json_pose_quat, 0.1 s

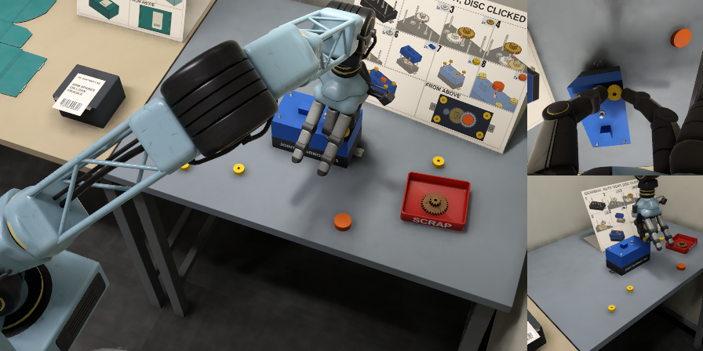R 679 -382 119, 0 0 -100, -98 21 0, 19, tips 0 -23 176, 30 126 156, 0 19 177, -30 126 155. Base. Camera -259 -683 1291, 53 28 -80, 39 -92 -6
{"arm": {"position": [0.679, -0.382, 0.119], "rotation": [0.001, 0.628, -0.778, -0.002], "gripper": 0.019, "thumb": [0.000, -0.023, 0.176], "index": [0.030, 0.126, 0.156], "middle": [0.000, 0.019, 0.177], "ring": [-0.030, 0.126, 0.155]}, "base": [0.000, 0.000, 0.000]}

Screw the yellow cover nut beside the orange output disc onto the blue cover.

{"arm": {"position": [0.679, -0.383, 0.118], "rotation": [0.001, 0.597, -0.802, -0.002], "gripper": 0.004, "thumb": [0.000, -0.014, 0.173], "middle": [0.000, 0.007, 0.173]}}
